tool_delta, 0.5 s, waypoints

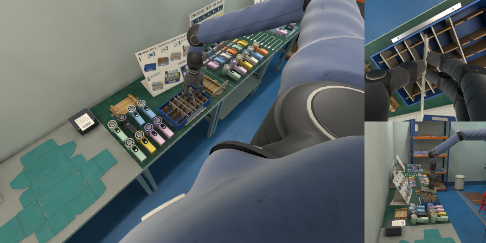R 61 770 699, 1 100 0, -96 1 -27, 0, tips 0 -10 175, 15 9 177, -15 9 177. Base. Camera 1719, 0 83 55, 100 0 0

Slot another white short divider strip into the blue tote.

R551587510497499444500t500520489i500484493m500484492 B500500500
